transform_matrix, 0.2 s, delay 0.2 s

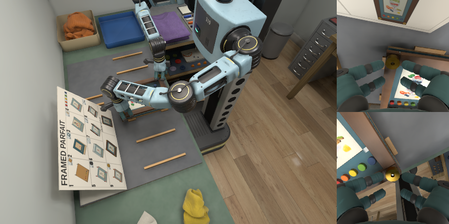R 292 -79 833, -8 5 -100, -51 -86 -1, 30, tips 19 -23 109, 19 23 109, -19 22 109, -19 -22 109. L 543 90 833, -9 -2 -100, 15 -99 0, 29, tips 19 23 109, 19 -23 109, -19 -22 109, -19 22 109. Base. Camera 510 643 1636, -18 -51 -84, -94 34 -1
right matrix: 0.854 -0.514 -0.078 0.292 -0.511 -0.858 0.053 -0.079 -0.094 -0.006 -0.996 0.833; gripper: 0.030; thumb: 0.019 -0.023 0.109; index: 0.019 0.023 0.109; middle: -0.019 0.022 0.109; ring: -0.019 -0.022 0.109
left matrix: 0.985 0.147 -0.094 0.543 0.146 -0.989 -0.017 0.090 -0.096 0.003 -0.995 0.833; gripper: 0.029; thumb: 0.019 0.023 0.109; index: 0.019 -0.023 0.109; middle: -0.019 -0.022 0.109; ring: -0.019 0.022 0.109
base: 0.000 0.000 0.000

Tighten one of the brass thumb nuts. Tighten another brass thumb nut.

right matrix: 0.863 0.499 -0.084 0.292 0.497 -0.867 -0.041 -0.099 -0.093 -0.006 -0.996 0.833; thumb: 0.019 -0.023 0.110
left matrix: 0.318 0.948 -0.030 0.557 0.943 -0.319 -0.093 0.075 -0.097 0.001 -0.995 0.832; middle: -0.019 -0.022 0.108
